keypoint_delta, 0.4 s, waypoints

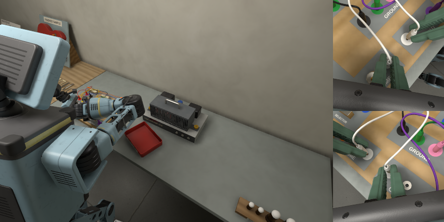R -508 799 784, -20 78 60, 96 1 29, 9. L -569 800 827, 53 85 -1, -3 1 -100, 9. Base. Camera 864, -1 70 72, 100 1 0

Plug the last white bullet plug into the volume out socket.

R500505500508501502491500497 L500504500500500510500501492 B500500500
